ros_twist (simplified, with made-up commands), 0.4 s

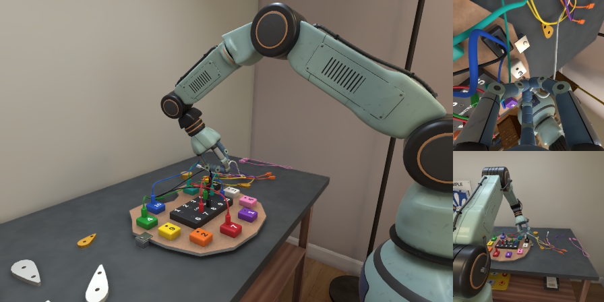R 467 -84 862, -46 -35 -81, -70 -42 58, 2, tips 0 -6 144, 10 3 144, -10 3 144. Base. Camera 34 569 1143, 53 -80 -27, -83 -56 3

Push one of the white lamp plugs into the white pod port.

twist: {linear: {x: -0.002, y: 0.000, z: -0.009}, angular: {x: 0.00, y: 0.01, z: 0.00}}
gripper: {position: 0.016}
thumb: {thumb_x: 0.000, thumb_y: 0.000, thumb_z: 0.000}
index: {index_x: 0.000, index_y: 0.000, index_z: 0.000}
middle: {middle_x: 0.000, middle_y: 0.000, middle_z: 0.000}
cmd_vel: {linear: {x: 0.000, y: 0.000}, angular: {z: 0.000}}
